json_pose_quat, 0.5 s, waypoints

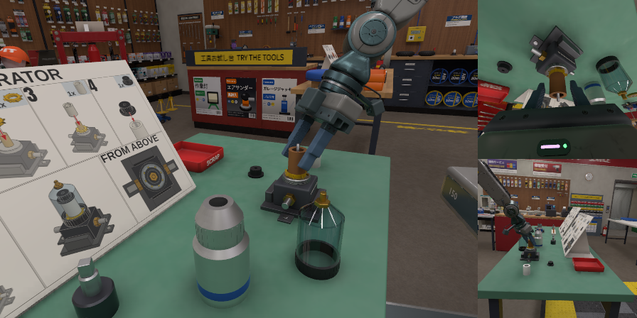R 522 109 898, 46 28 -84, -52 86 0, 50. Camera 518 579 1085, 21 -90 -38, -98 -22 -3
{"arm": {"position": [0.522, 0.109, 0.898], "rotation": [0.271, -0.257, 0.924, 0.076], "gripper": 0.050}}

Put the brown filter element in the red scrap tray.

{"arm": {"position": [0.526, 0.110, 0.894], "rotation": [0.272, -0.257, 0.924, 0.075], "gripper": 0.020}}
